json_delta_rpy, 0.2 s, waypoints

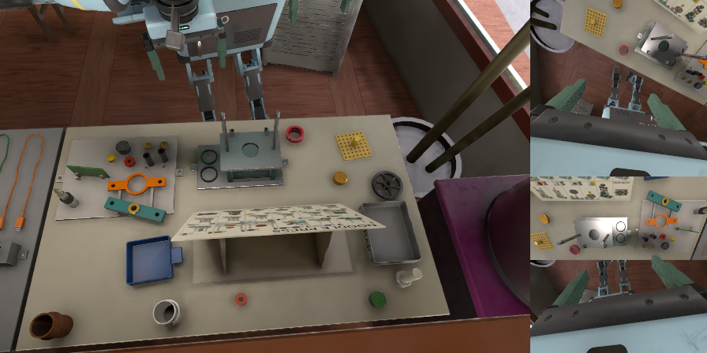R 406 -149 393, 0 0 -100, 0 -100 0, 110. L 335 144 408, 0 0 -100, 0 -100 0, 110. Base. Camera 891 -171 866, -41 17 -90, 30 95 4

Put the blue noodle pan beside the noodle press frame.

{"right": {"position": {"x": 0.2, "y": 0.3, "z": 0.1}, "rotation": {"roll": 0.0, "pitch": -0.1, "yaw": 0.0}}, "left": {"position": {"x": 0.3, "y": 0.3, "z": 0.0}, "rotation": {"roll": 0.1, "pitch": 0.1, "yaw": 0.0}}, "base": {"forward": -2.0, "left": -13.6, "turn_left": 4.5}}
